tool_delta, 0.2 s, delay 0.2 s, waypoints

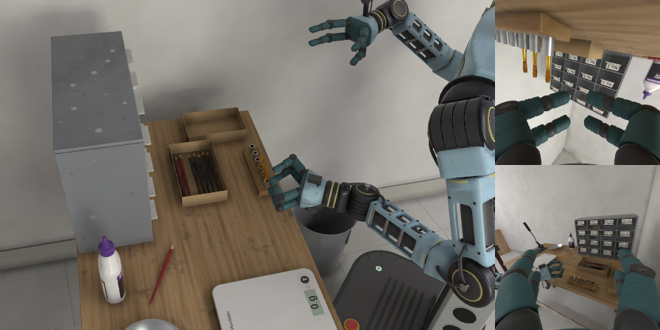R 250 665 1134, -74 7 -66, -66 10 75, 112, tips 19 -66 131, 19 66 131, -19 66 131, -19 -66 131. L 97 864 868, -96 0 27, -27 17 -95, 18, tips 19 17 109, 19 -17 109, -19 -17 109, -19 16 108. Camera 957, 4 69 72, 100 -6 0

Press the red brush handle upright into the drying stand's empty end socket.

R500500500500500500500 L493576546449501475499t500499500i500500500m500501500r500499500
